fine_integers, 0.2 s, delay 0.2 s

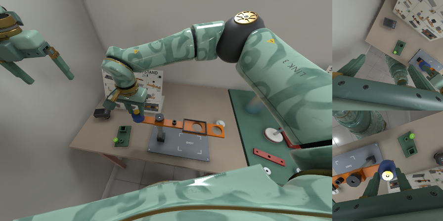R 408 57 249, 0 0 -100, 40 92 0, 41. L 476 299 403, 1 0 -100, 0 -100 0, 110. Base. Camera 110 -14 620, 60 -11 -79, -19 -98 0
40808,5679,24929,6362,30738,58,4056,47574,29864,40311,31379,11,122,11000,0,0,0

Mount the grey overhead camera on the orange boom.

40801,5545,24952,-7015,30633,-56,4056,47593,29846,40364,31379,14,128,11000,-5,1,-4
